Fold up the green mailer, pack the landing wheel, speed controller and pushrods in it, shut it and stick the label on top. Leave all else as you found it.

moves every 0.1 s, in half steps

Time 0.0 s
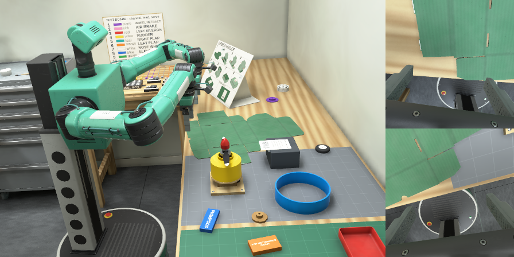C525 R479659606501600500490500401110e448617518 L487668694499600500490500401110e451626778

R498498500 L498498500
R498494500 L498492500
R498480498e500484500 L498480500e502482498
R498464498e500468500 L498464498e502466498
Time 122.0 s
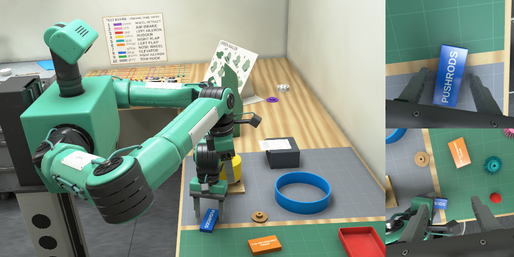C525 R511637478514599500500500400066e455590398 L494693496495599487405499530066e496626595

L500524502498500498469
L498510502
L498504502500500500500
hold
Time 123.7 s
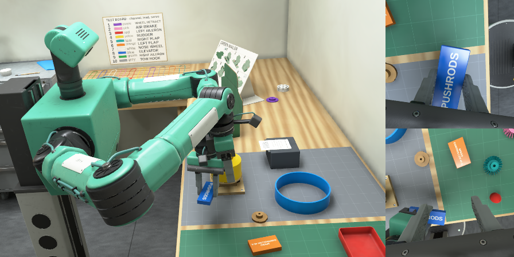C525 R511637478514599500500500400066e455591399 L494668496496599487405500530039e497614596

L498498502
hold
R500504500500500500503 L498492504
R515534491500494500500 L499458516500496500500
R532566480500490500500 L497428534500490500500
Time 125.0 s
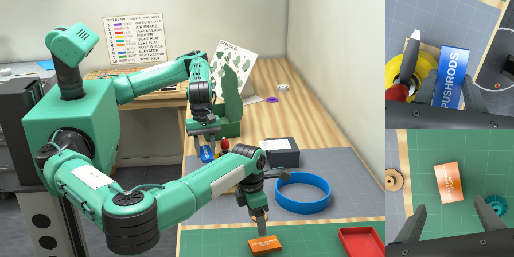C525 R528673466513599503519500402074e457607397 L495657538503599486402500482039e488606639

R502504500 L498498608500466500500
L498498608500466500500
L498500608500466500500e437504592
L500500608500466500500e429500589
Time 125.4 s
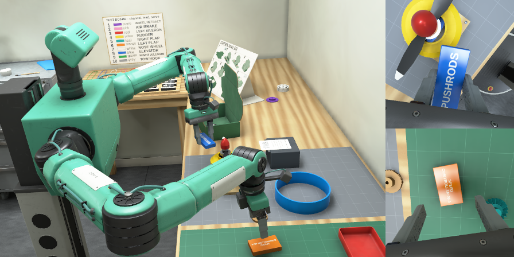C525 R529674466514599503520500402077e458607397 L495657563506599487410500457039e475608661

L500498606500466500500
L500498606502466500500
L504498607502466500500
L506498607500464500500
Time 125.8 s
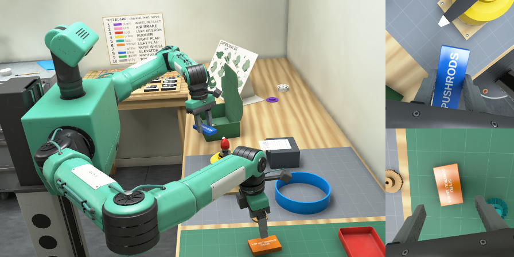C525 R529674466514599503520500402077e458607397 L496657586509599489424500435039e457610679

L508498605500466500500
L510498605500466500500
L512498605500466500500e425508539
L514498605502466500500e429504533
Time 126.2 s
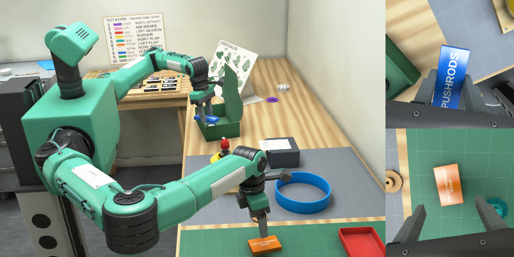C525 R529674466514599503520500402077e458607397 L498657610512599492444499417039e438613691

L512498605502466500500
L512498605500464500500
L512498603500466500500
L512500603502466500500
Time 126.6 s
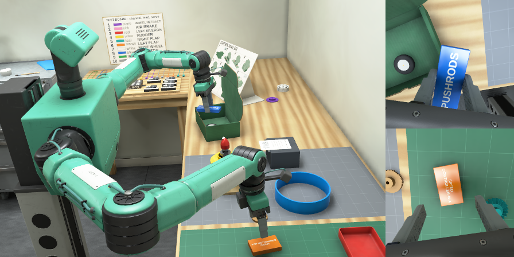C525 R529674466514599503520500402077e458607397 L502657634513599495468499405039e424615696

L512498605502466500500
L512498605500466500500
L512498603500466498500
L512498603502466498500
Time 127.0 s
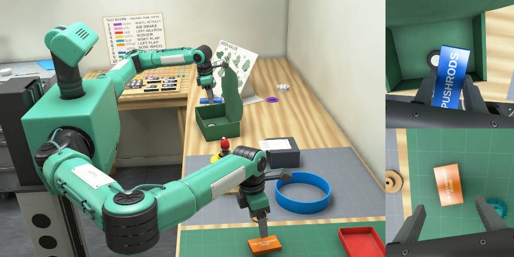C525 R529674466514599503520500402077e458607397 L505657658514599498495499400039e414617699

L512502605502466500500
L513512597500468500500
L509538569500478498500
L503558536502488498500
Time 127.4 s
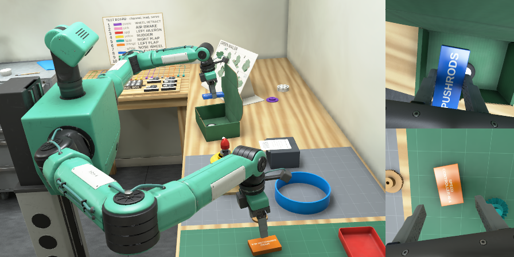C525 R529674466514599503520500402077e458607397 L508661678514599502517499401039e410618699

L501546516502494500500
L500522506500496500500
hold
hold
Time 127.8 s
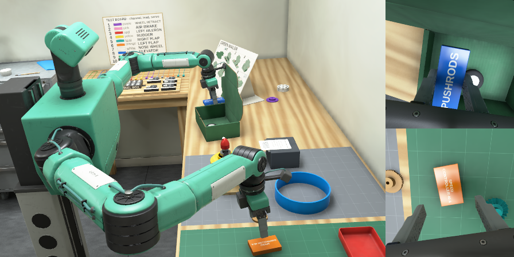C525 R529674466514599503520500402077e458607397 L508669681513599503521500402039e409619699

hold
L498498498
hold
L498498494
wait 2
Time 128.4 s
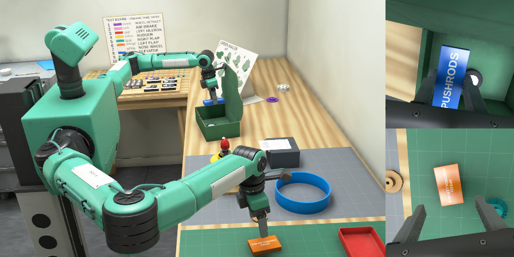C525 R529674466514599503520500402077e458607397 L508669680514599503520500402039e409619699

hold
L498518498
L498542498
L498562500
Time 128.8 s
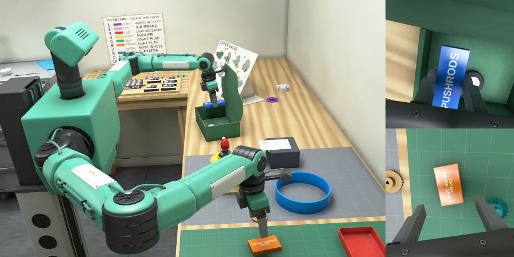C525 R529674466514599503520500402077e458607397 L508673680513599503520500402039e409619699

L498572500
L498578498
L498574498e514502499
L498554498
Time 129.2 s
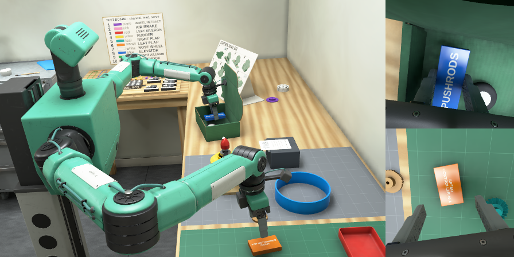C525 R529674466514599503520500402077e458607397 L508691680513599503521500402039e411621699

L498528498
L498512498
L498502498500500500510
L498500500500500500508
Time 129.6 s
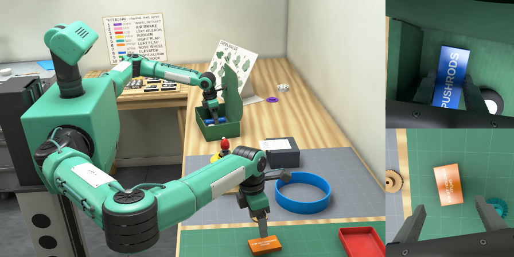C525 R529674466514599503520500402077e458607397 L508695680514599503521500402048e411621699

hold
L498502498
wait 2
R512532503 L498486500
R526564504 L498468500
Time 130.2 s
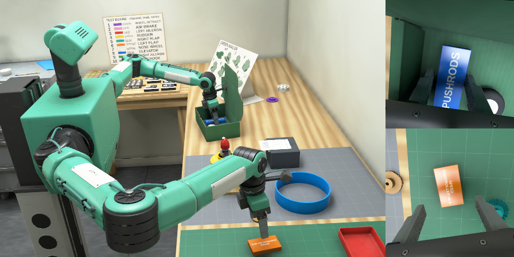C525 R530677466514599503520500402077e459608397 L508694680513599503521500402047e411621699

R524578504 L500448498
R514574501 L498436498
R504552498 L496432498
R498528498500500498468 L494430502
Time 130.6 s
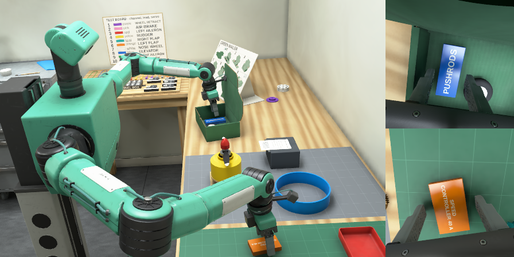C525 R534692467513599503520500402077e463615400 L508681680514599503520500402047e409620699

R498510498 L483430517498500500500
R498504500500500500500 L471432534496500498500
L456448553494500498500
L445466568494500498500e440506502
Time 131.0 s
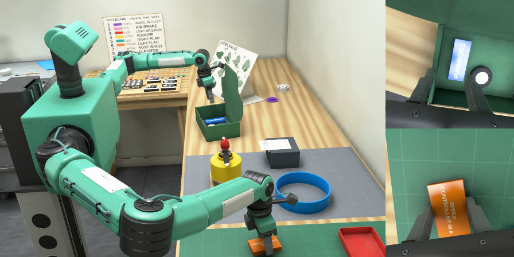C525 R534694467514599502520500402049e463615401 L502668688515599500520497402047e401618700

Re502508500 L441476572494500496500e438514499
R498494500e504494502 L440476574492500495500e440512500
R498480500 L440476574492500497500e448506494
R498458500 L441478572494500498500e456510493
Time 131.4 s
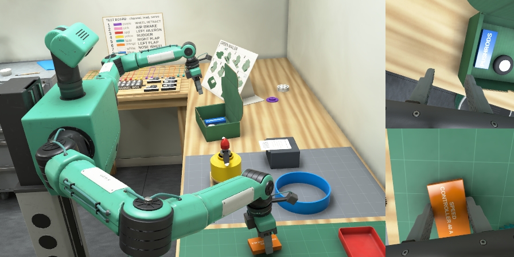C525 R534692467514599502520500402049e463614401 L490662705518598494520491403047e387621700

R498432498 L445480566494500498500e460510495
R498410498 L452480559494500498500
R498408498 L465486540496500498500
R500416498 L483492519
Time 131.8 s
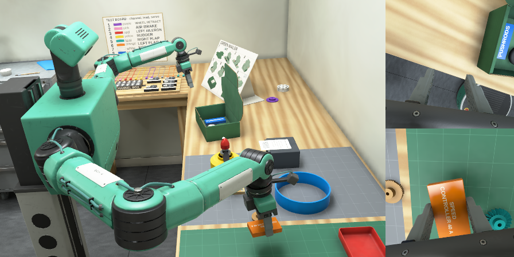C525 R534675467514599502520500402049e461608400 L479659717520597490520486403047e380622699

R500444498 L494494504
R498474498 L498496498
R498492498
L498498498
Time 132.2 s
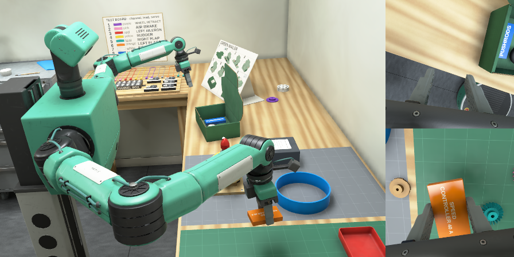C525 R534667467514599502520500402049e461605399 L479659718520597490520486403047e379622698

hold
hold
R475470508500506500500
R454440519500512500500
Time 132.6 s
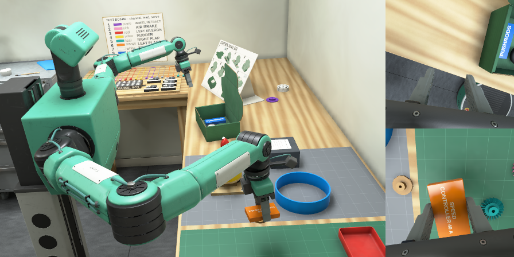C525 R531663469514599502517500401049e460604399 L479659718520597490520486403047e379622698

R448430524500512500500
R446432526500512500500e488464499
R448434524500514500500
R450434522502512500500
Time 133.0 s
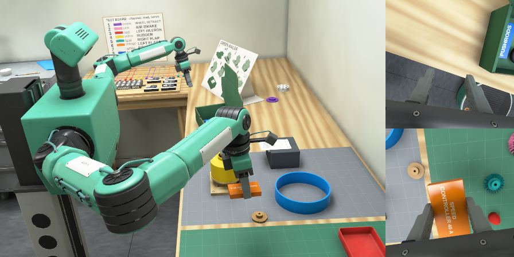C525 R520648475515599500507499400049e457597398 L479659718520597490520486403047e379622698

R452438521502512500500
R457446517500510502500
R471464512500506502500
R485480507500504500500
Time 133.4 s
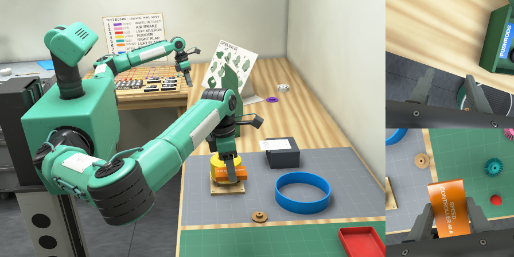C525 R512638478514599500500500400049e455592399 L479659718520597490520486403047e379622699

R494492502
hold
hold
B500503501
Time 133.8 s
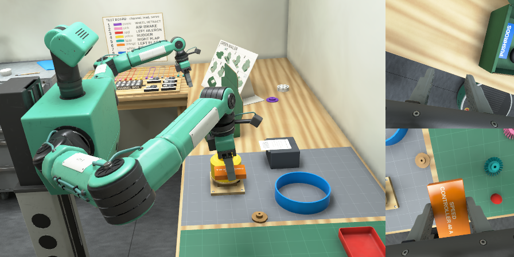C525 R512638479514599500500500400049e455592399 L479659718520597490520486403047e379622699

B498511504
B496522508
R496496506 B495533512
B494542516
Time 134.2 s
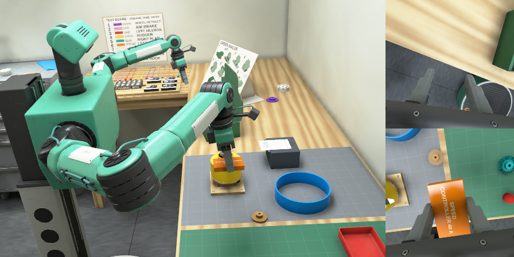C525 R511638493514599501503500400049e457592410 L472658732520598491523486404047e374622707

B492551520
B490557522
B490561523
B489563524
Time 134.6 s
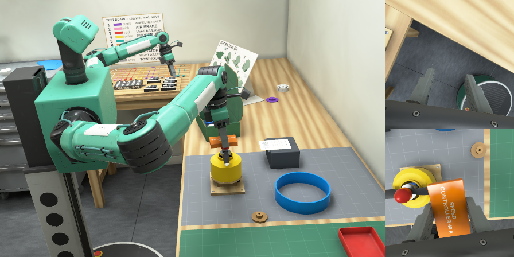C525 R510637529514599501510500400049e461592440 L453659764521597492529486405047e359622731

B489562524
B490560523
B491556522
B492549519
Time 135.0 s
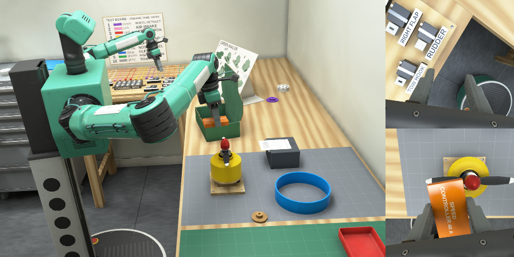C525 R505637565514599502517499401049e463592473 L432659795521597493536486408047e340622756

B493541516
B495531512
B497520508
B499509504
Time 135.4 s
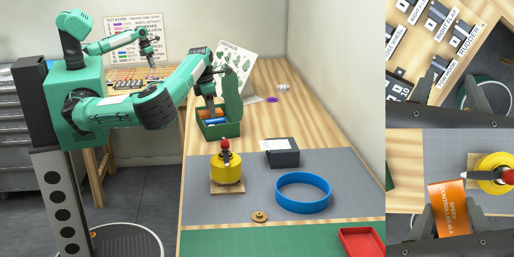C525 R502637581514599502520499402049e463592490 L422659809522597494539486409047e329622769

hold
hold
hold
hold
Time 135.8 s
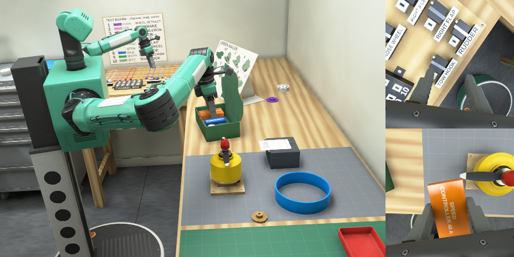C525 R503638580514599503520500402049e463592491 L422658808522597494539486409047e329622769

R505514542 L528494468502516498497
R512534579 L561484432502530498500
R519544592 L576482421504534498497
R519542592e550498584 L574482421504536498495
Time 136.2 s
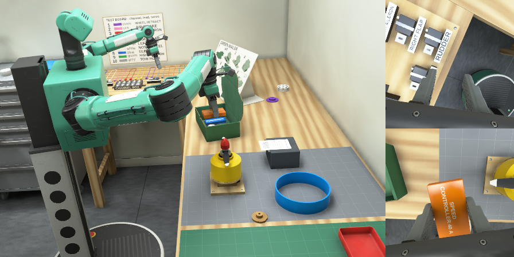C525 R506645597513599502520499402049e472592503 L436656795521597492518488402039e335621772

R513538589 L568480419502536498500
R511536591 L566480421502536496497
R513536591 L570480421502536496500
R515538591 L572480421502536498500
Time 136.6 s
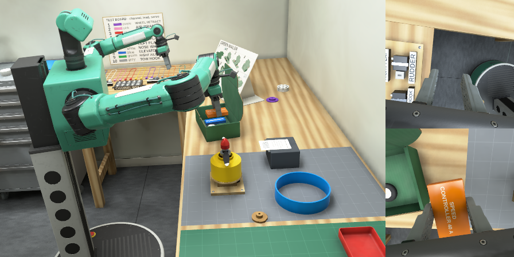C525 R509654618514599502520499402049e482593523 L451652778520597488490490401036e347619775

R517538592 L572482421502536498500
R515538591e523514594 L570482421502536498500
R513538591 L568482421504534496500
R515540589 L568480423504534496500e582478498
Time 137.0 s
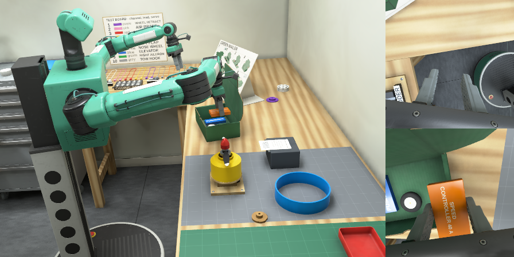C525 R513663639513599502520500402049e487597544 L467649760518597485464492407036e364616776

R514550577 L570480423502536498500e587478496
R512560561 L572480421502536496500e593482491
R505570534 L570484419502536496500e589484487
R502578506 L568480423504534498500
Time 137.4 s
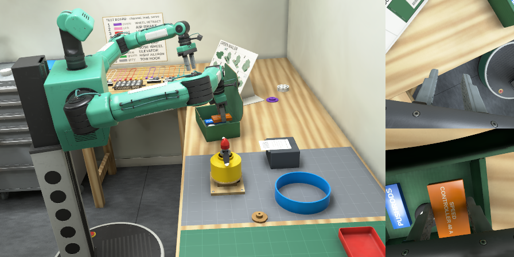C525 R515678651514599502520500402049e489605559 L484646744515597482439495421036e384612774

R500576494 L568480421504534498500
R498574496 L570482421502536496500
R496554498 L570482423502536496500
R496530498 L570482425502534496500e595480457
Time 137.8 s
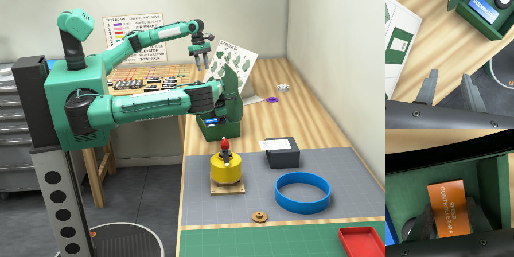C525 R515692651514599503520500402049e490614560 L500642727511597481420497440036e404609768

R498512498 L568482423504534496500
R498502496500500500510 L568480423504536496500
R498500496500500500508 L566484427502534498500
L557486436502528498500
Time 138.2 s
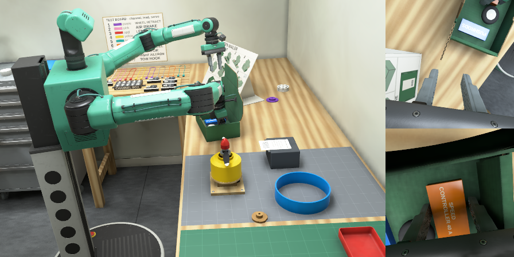C525 R515693650514599503520500402057e490614560 L515639710507598480407499463036e424605756

L537490457502518498500
L516492479502508498500
R498498500 L503496492500504498500
L498496498
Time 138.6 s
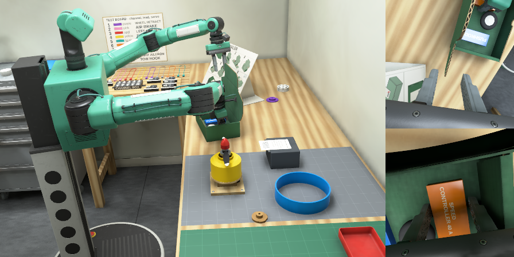C525 R515693651514599503520500402057e490614560 L519638706507598480405501470036e430604751

hold
hold
R498484498
R498466498
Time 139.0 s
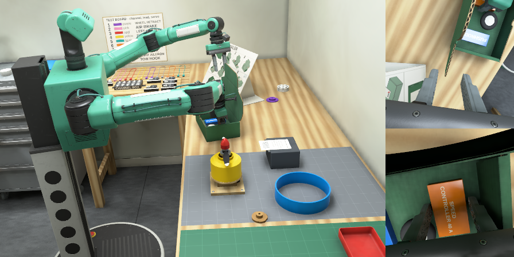C525 R515691651514599503520500402057e490614560 L519638706507598480405501470036e430604751

R498446498
R498434498
R498430498
R498436494500502502495
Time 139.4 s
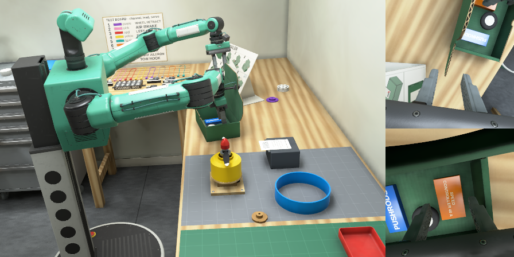C525 R515678651514599503520500402057e490607559 L519638706507598480405501470036e430604751

R500452478504512504500
R501470460507526509494
R502478450509532513500
R502478450509532513494e498496450
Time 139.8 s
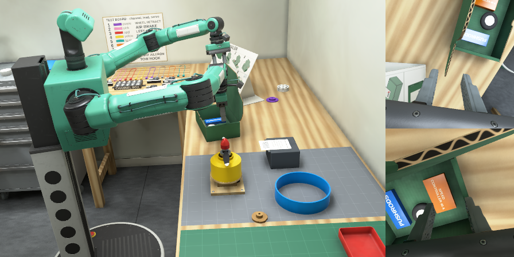C525 R516671642507600506500506400041e489604550 L519638706507598480405501470036e430604751

R502480452509532511500
R500480452509532511495
R502478452509532513500
R502478452509530513500
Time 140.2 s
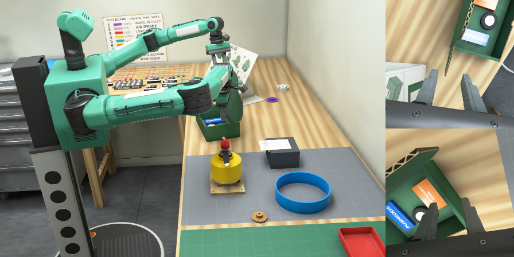C525 R516666632500599512475512404036e488604538 L519638706507598480405501470036e430604751

R502478452509530511500
R501478454507532511500
R501478454507532513500
R501478454509532513500
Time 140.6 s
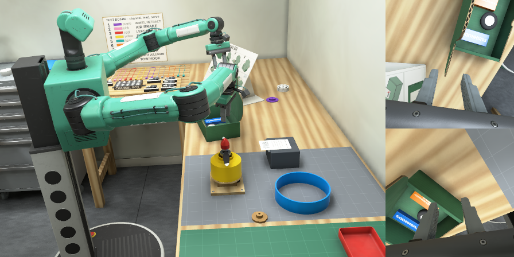C525 R517662622495598519451515414036e485604526 L519638706507598480405501470036e430604751

R501478454509532511500
R503478456509532511500e483498455
R505478462509530513500
R506478468509530513500
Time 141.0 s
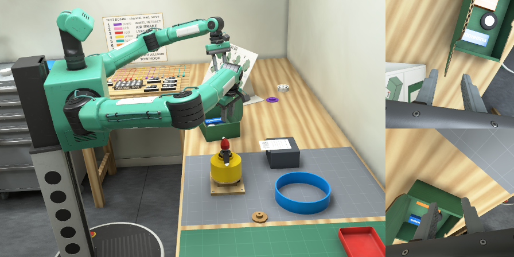C525 R518657613492596528431515429036e481604514 L519638706507598480405501470036e430604751

R512478479507532511500
R515478489507532511500
R518478499509532513500
R521478508509532513500
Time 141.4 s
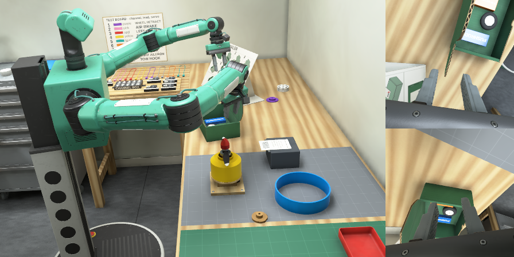C525 R522653611491593536414512450036e479604510 L519638706507598480405501470036e430604751

R525478518509532511500
R528478526509530511500
R530478532509530511500
R532478534509532511500e514494533
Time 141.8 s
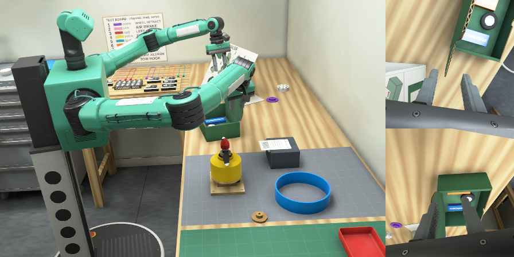C525 R529648617493589545404506473036e481604514 L519638706507598480405501470036e430604751

R530478534507530511500e512490533
R526480530507526509500
R517486519506518504500
R507492509502508502500
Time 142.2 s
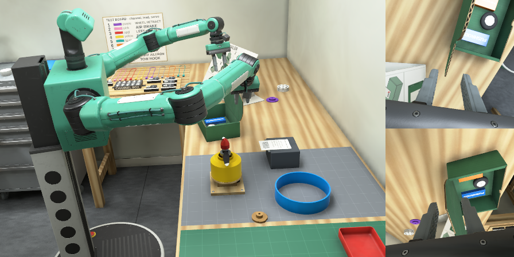C525 R535645623496587550401501489036e483602519 L519638706507598480405501470036e430604751

hold
hold
hold
R498498500 L499498492
R498504506 L499504484500498500500
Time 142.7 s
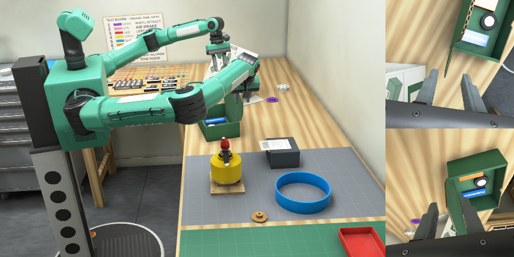C525 R535645624496587550401501490036e483602520 L519638705507598480405501470036e430604751

R497528518 L499530480e511508493
R496550528500500500486 L501556482500500500486e510516495
R496548528 L503554488
R496534522500500500465 L501540492500500500471
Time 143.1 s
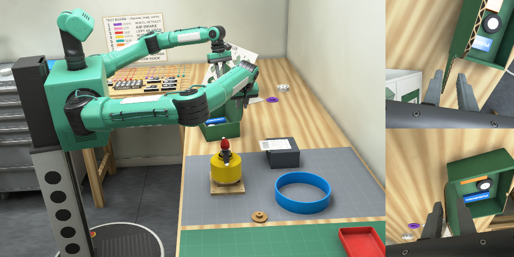C525 R534654629495587549401501489012e485606523 L520649702507598480405500469012e431607751

R495516510 L498520496
R496506502500502500500
L498506496500498500500
R496506502500506500500 L498506496500494500500
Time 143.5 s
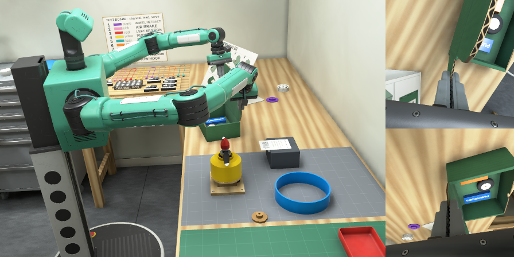C525 R534655630496587550400501491002e485606524 L519650702507598480405501468002e431608751

R490506501500518498500 L492506493500484498500
R482508501502528496500 L486506493500472494500
R478508502502534494500 L483508491500466494500
R478508502502536496500 L483508489498466494500
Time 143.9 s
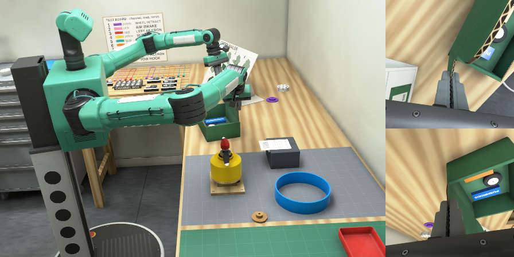C525 R530655630511586551401505512002e483603519 L517650701515597483414505449002e428609754

R480508505502536496500e491470491 L485508489498466494500
R480508505502536496500e492464499 L485508489498466494500
R481508507502534496500 L485508487498466496500
R481508507502534496500 L485508487498466496500
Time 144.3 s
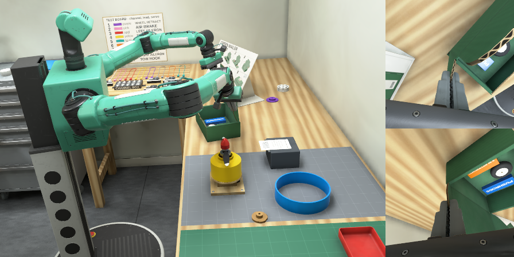C525 R526656630527583548408508538002e480596517 L514650699524596488431508428002e424608757

R481508509502534496500 L485508485496466494500e492496505
R481508509504534496500 L487508485496466494500e494494504
R481508511504534498500 L487508485496468496500
R481508511504534498500 L487508485496468496500
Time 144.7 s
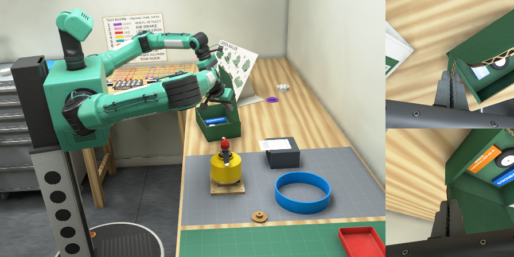C525 R523657632543580542422510561002e480591519 L511651697532594493453509412002e421607759

R483508511506534496500 L489510483496466496500
R483508513506534496500 L489510483494466496500
R485508513506532496500e511498539 L489510483494468496500
R485508513506532496500e511498541 L491510483494468494500
